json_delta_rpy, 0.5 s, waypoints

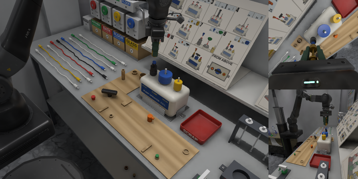R 614 -263 1023, 0 0 -100, -71 -70 0, 25. Base. Camera -50 -762 1510, 56 52 -65, 69 -73 1

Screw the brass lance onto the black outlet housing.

{"arm": {"position": {"x": 0.2, "y": 0.0, "z": -32.6}, "rotation": {"roll": -0.3, "pitch": -0.3, "yaw": 0.0}, "grip": 0.17}}
